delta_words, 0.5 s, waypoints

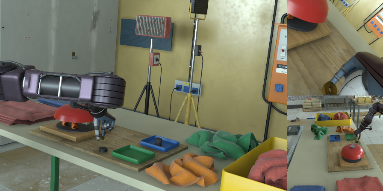R -123 441 1352, 1 100 4, 40 -4 92, 12, tips 13 20 104, 13 52 105, 5 38 53, -8 34 48, -18 34 43. Base. Camera 505, 2 20 98, 100 -7 0

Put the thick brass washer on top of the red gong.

R left 58 up 61 away 92 ccw 7 close 12t501512497i502488496m500500500r499501499l500501500 B500500500
